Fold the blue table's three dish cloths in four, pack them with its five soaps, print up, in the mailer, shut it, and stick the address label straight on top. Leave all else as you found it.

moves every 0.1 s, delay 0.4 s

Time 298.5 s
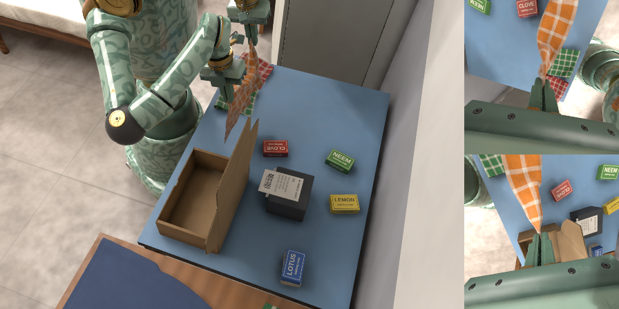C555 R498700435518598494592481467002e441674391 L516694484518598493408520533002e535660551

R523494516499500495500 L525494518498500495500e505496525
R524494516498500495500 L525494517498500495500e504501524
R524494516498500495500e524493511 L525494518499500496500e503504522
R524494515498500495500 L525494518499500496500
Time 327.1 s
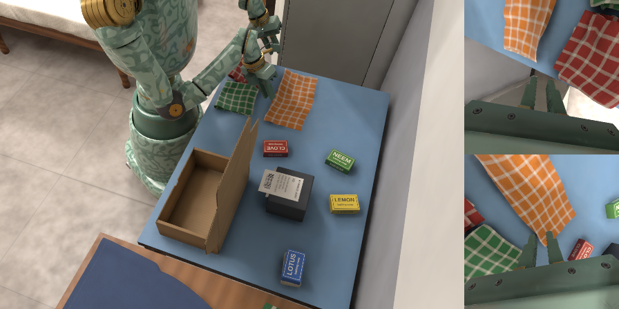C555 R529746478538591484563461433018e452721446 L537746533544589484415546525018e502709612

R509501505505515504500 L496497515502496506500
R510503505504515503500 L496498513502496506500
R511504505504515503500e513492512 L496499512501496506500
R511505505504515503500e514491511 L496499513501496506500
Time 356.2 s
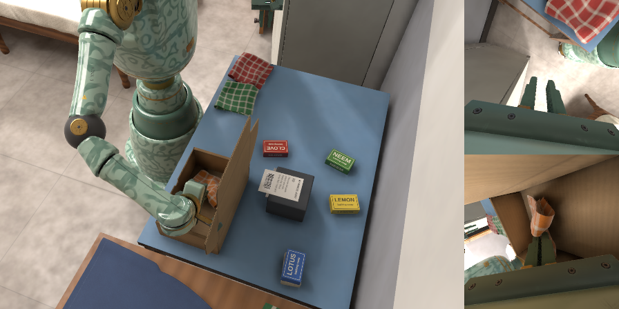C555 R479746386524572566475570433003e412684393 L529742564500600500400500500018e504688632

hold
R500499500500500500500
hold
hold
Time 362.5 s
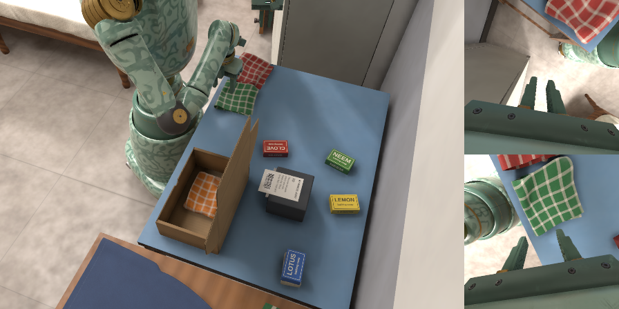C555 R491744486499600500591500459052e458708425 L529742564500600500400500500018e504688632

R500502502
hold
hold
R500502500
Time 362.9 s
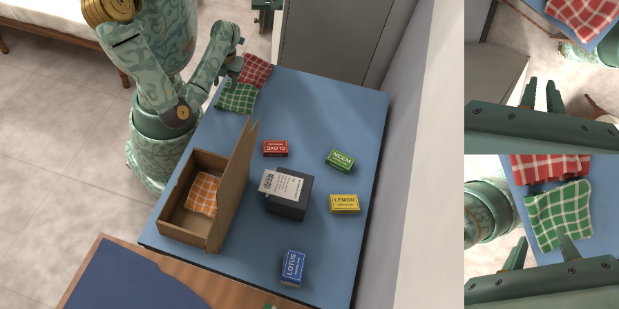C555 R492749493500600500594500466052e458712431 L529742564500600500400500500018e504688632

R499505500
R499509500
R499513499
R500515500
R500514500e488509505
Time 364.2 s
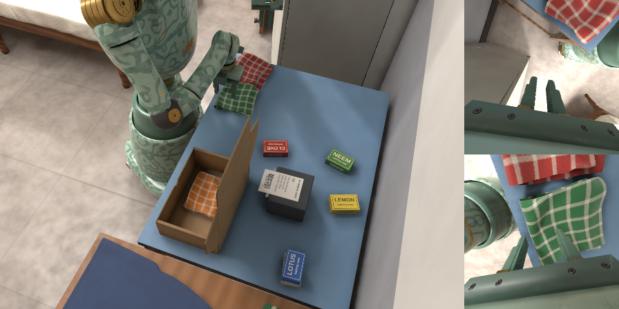C555 R492759493500600501594501465052e451718434 L529742564500600500400500500018e504688632

R500502500
R499502500
R499502500
R500502500
R500502500
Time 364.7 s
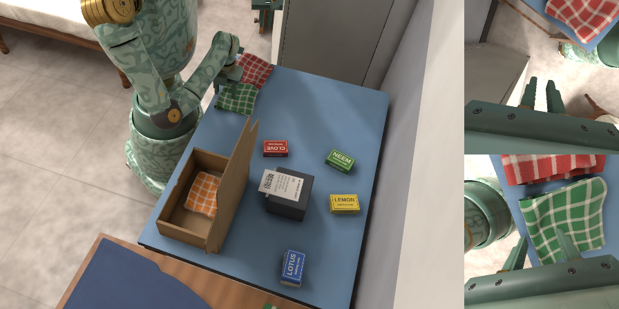C555 R492759493500600501594500465052e450718435 L529742564500600500400500500018e504688632

R500502500
R500502500
R500502500
R499502501
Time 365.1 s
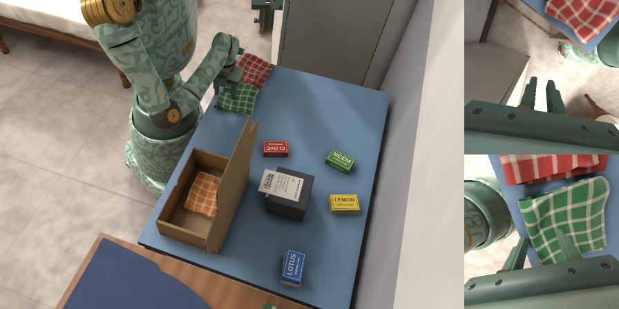C555 R492760493500600501594501465052e450718435 L529742564500600500400500500018e504688632

R499502500
R499502500
hold
hold
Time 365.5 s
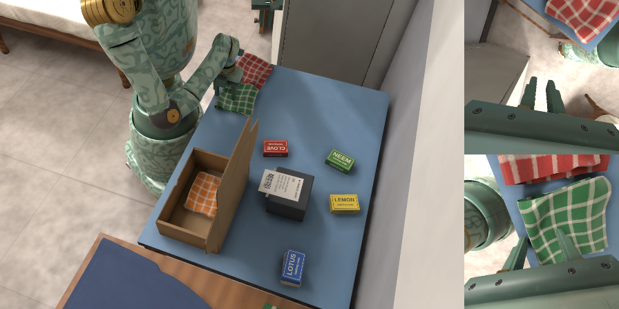C555 R492761493500600501594500465052e449718435 L529742564500600500400500500018e504688632

R499502500500500500493
hold
R499502500500499501493
hold
R498502500500500501493
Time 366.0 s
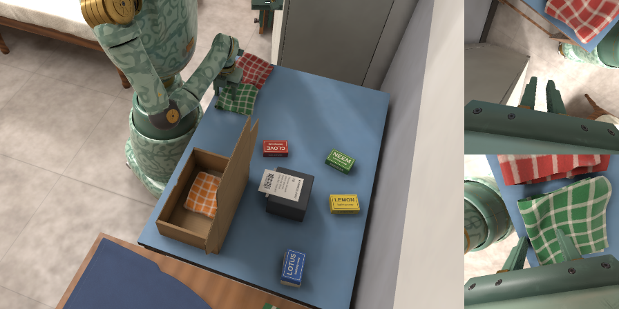C555 R492761493501600500594499465045e449719435 L529742564500600500400500500018e504688632

hold
R499502500500500501493
hold
R498502500500500501493
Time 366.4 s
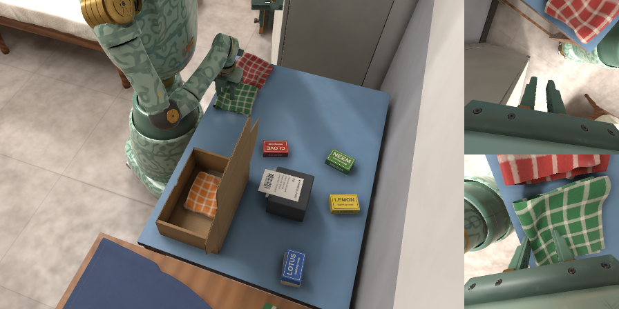C555 R492761493501600500594499466032e449718435 L529742564500600500400500500018e504688632

hold
R498502500500500501493
hold
R499502500500500500495
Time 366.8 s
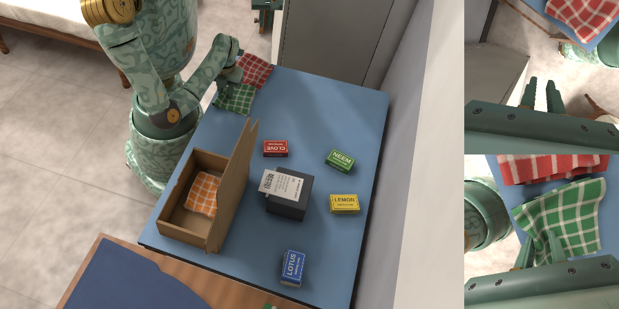C555 R492761493500600500594500465019e449718435 L529742564500600500400500500018e504688632

hold
R499502500500500501497
hold
R500502500500500500497
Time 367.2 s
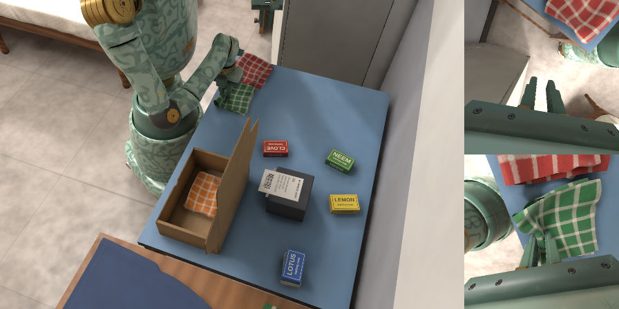C555 R492761493500600500594500465010e449718435 L529742564500600500400500500018e504688632

hold
R499502500500500500497
R499502500500500500504
hold
hold
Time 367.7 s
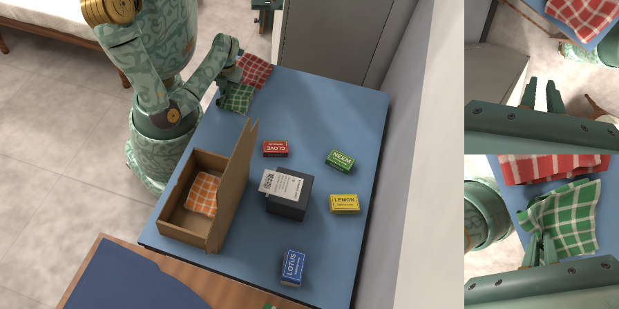C555 R492761493500600500594500465008e449718435 L529742564500600500400500500018e504688632

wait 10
R500499499
R501495499
R503489499
R504483499500499501504
R504481499
R503482499
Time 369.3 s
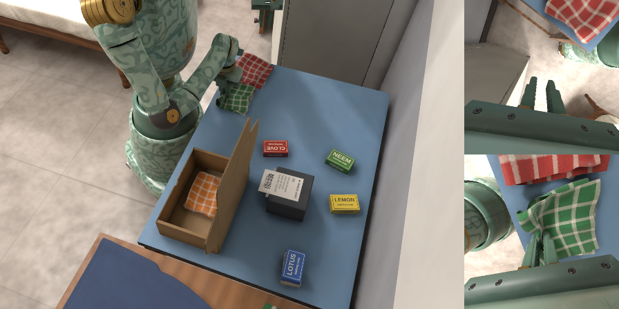C555 R492761493500600500594500465008e449718435 L529742564500600500400500500018e504688632

R502486499
R501491499
R501496499
hold
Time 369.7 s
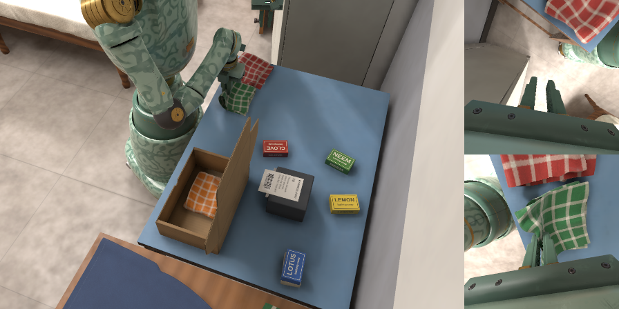C555 R493755492500600500594500466007e454716433 L529742564500600500400500500018e504688632

hold
hold
hold
R501495500499501500500
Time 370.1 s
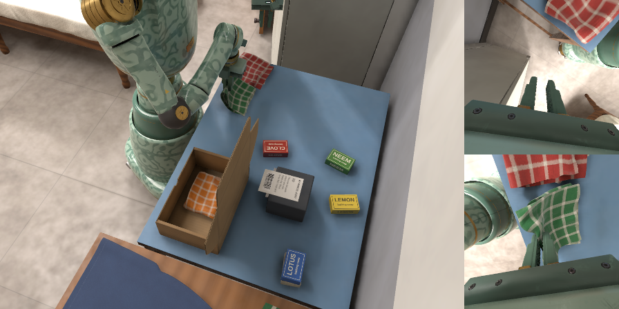C555 R494751492499600500594501466007e457713432 L529742564500600500400500500018e504688632

R503489499
R507481497500502500500
R509475496500503500500e524475488
R510471496500504500500
R510469495500504500500
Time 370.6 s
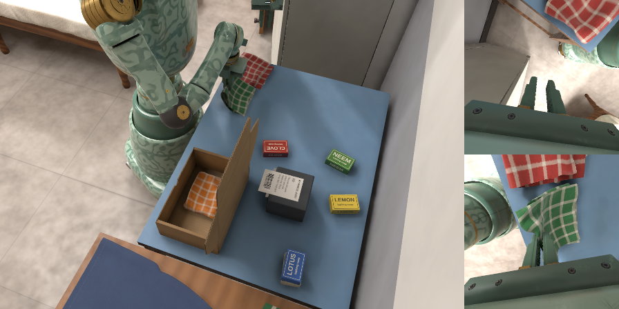C555 R495749492500600500594500465007e458713432 L529742564500600500400500500018e504688632

R509469494500505500500
R508471492500507500500
R505476489500510500500
R502481485500512500500
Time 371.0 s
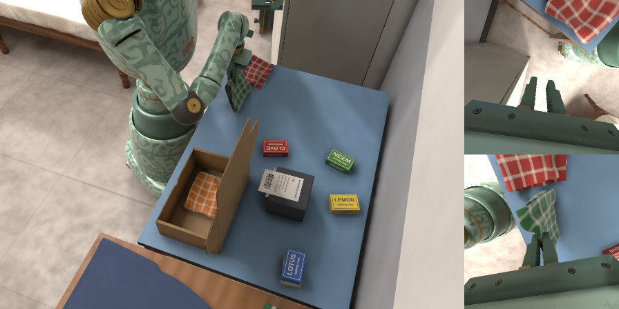C555 R498738490500600500592500461007e467703428 L529742564500600500400500500018e504688632

R500484482500515500500e498484483
R499485480500516500500e495485482
R498485480500516500500e494484482
R498486480500517501504
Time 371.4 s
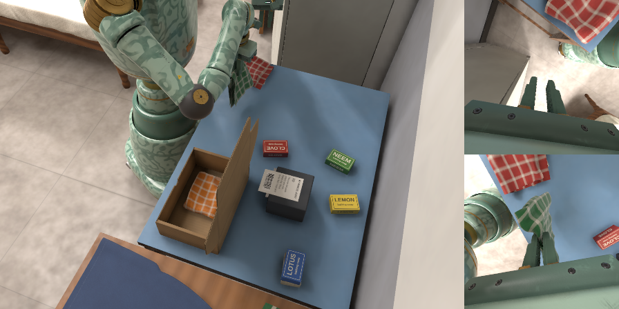C555 R501726485500600499585499448007e474689420 L529742564500600500400500500018e504688632

R498486480500517501500
R499486480500517500504
R499486480500517500500
R498486480499516500500
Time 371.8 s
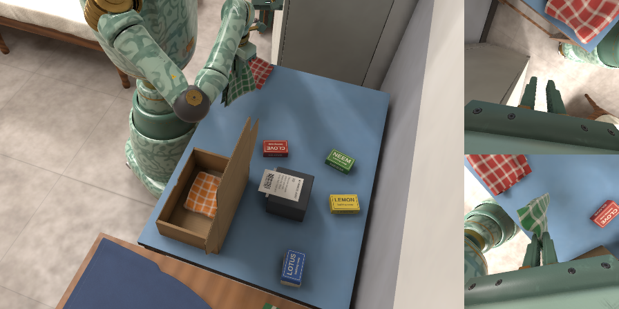C555 R501720477500600500572500431005e472684414 L529742564500600500400500500018e504688632

R498486480500516500500
R498487479500517500500e486488485
R497489478501517500500
R496492477502516500500
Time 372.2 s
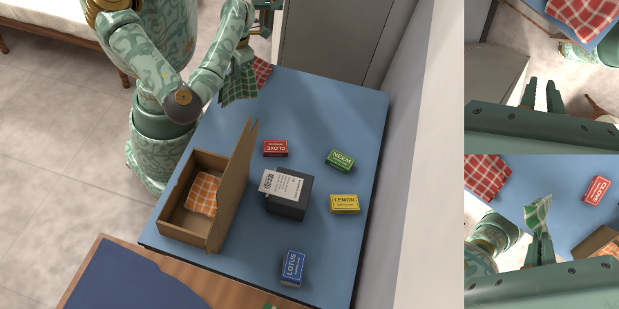C555 R500714469500600500552500415003e469676407 L529742564500600500400500500018e504688632

R496494476503516500500
R495496476504516500500
R495497475505516500500
R495496475504516500500
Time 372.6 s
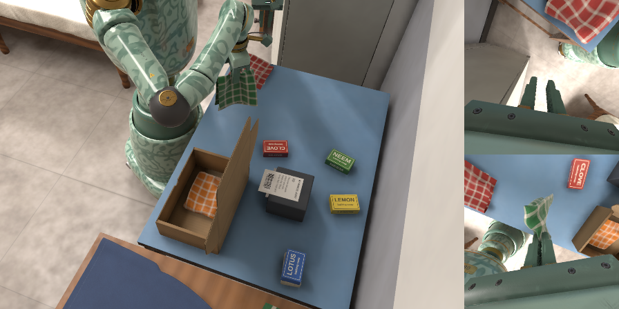C555 R499709459500600501529501404003e462670400 L529742564500600500400500500018e504688632

R495496475504516500500e471499489
R495496475504516499500
R495497475504516499500
R495497475504515500500
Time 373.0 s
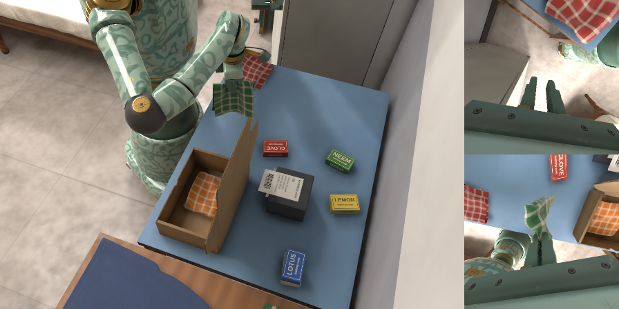C555 R497708448501600508505508400003e450668393 L529742564500600500400500500018e504688632

R494497474505512500500
R493498473507509499500e465497495
R492499472508506498500
R491500470508503497500
